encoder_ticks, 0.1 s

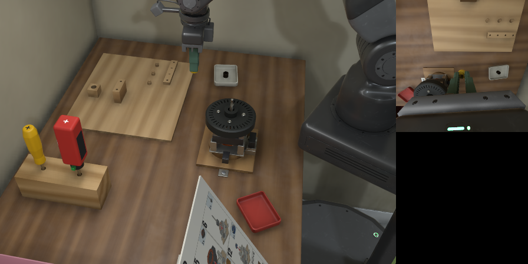R joints -31 33 100 0 47 0, 460 159 968, 0 0 -100, 52 -86 1, 13. Torso joints 508. Camera -86 896 1633, 42 -58 -70, -81 -59 1
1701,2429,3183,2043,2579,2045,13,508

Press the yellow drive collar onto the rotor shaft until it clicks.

1640,2365,3238,2048,2591,2102,8,508
